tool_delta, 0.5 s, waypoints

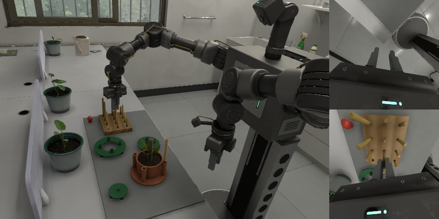R -210 637 1108, 0 100 0, 79 0 62, 9. L 208 526 594, 0 100 0, 60 0 80, 30. Base. Camera 773, 4 49 87, 100 -8 0

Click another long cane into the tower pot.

R500496477500500500491 L500500500 B500500500
